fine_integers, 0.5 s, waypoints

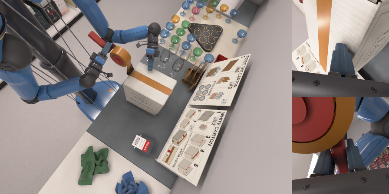R 257 69 464, 14 99 7, -50 13 -85, 26. L 510 71 340, 13 -74 -66, 19 67 -72, 0. Base. Camera 536 -384 1105, -1 33 -94, 97 24 7
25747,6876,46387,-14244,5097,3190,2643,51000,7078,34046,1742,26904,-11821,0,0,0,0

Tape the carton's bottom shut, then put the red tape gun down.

25195,7067,43947,-14349,4854,2920,32,51010,7065,33347,1722,27038,-11649,0,-5,-1,0
